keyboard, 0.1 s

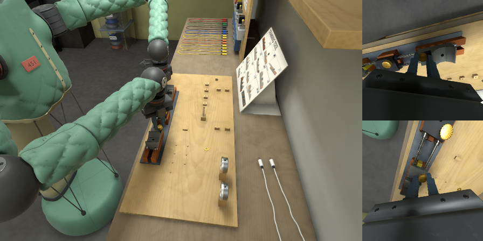R -104 618 660, 0 100 -1, 87 0 49, 21. L -104 619 892, 1 100 0, 57 -1 82, 21. Base. Camera 720, -2 67 74, 100 3 0

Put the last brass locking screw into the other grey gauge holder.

R> f1 e12 x12 L> e12 x11
